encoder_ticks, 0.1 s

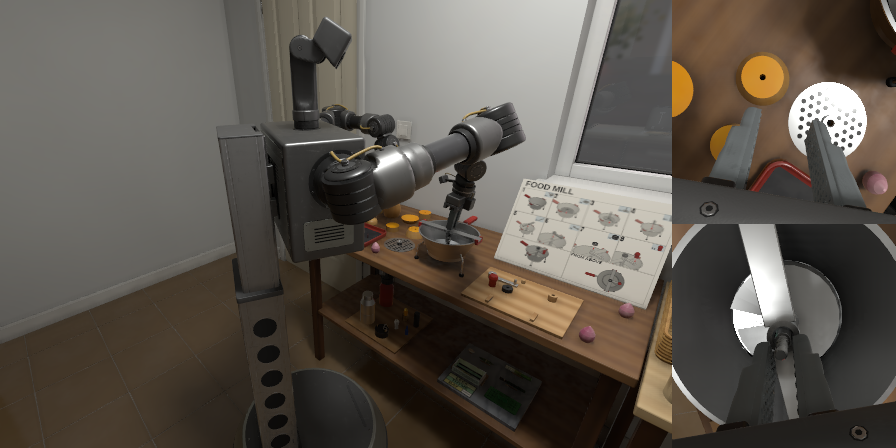R joints 104 -4 -115 76 -59 25 -121, 543 36 146, -7 15 -99, 90 43 0, 15. L joints 99 56 -98 124 -67 -6 -63, 498 281 174, 29 -25 -93, -64 -76 0, 34. Torso joints 710. Base. Camera -154 -835 623, 28 87 -41, 95 -32 -2
3235,2002,737,2913,1378,2338,667,15,3179,2685,932,3456,1286,1981,1333,34,710,0,0,2048

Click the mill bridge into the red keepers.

3234,2004,736,2915,1379,2336,667,15,3179,2685,932,3456,1286,1981,1333,34,710,0,0,2048
